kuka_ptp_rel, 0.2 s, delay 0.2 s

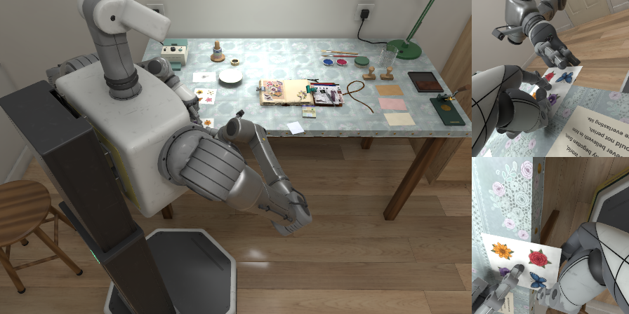R joints 30 18 -56 98 -112 63 -48, 355 190 751, -28 95 -10, 3 -9 -100, 10, tips 15 32 134, 17 70 136, 7 47 80, -11 43 71. L joints -5 62 -12 130 91 -61 -48, 397 284 744, 3 -18 -98, -17 97 -18, 0, tips 27 -85 101, 31 -120 131, 6 -44 70, -10 -41 64. Torso joints 647. Camera -190 -584 1666, 46 48 -75, 71 -70 0

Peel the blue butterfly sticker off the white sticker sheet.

R: PTP_REL {A1 -0.11, A2 -0.18, A3 0.04, A4 -0.39, A5 0.42, A6 -0.23, A7 -0.77}
R: GRIP(10.4)
L: PTP_REL {A1 -0.10, A2 0.02, A3 -0.02, A4 -0.07, A5 0.05, A6 0.07, A7 -0.16}
L: SET_index({index_x 0.2, index_y 1.4, index_z 0.8})
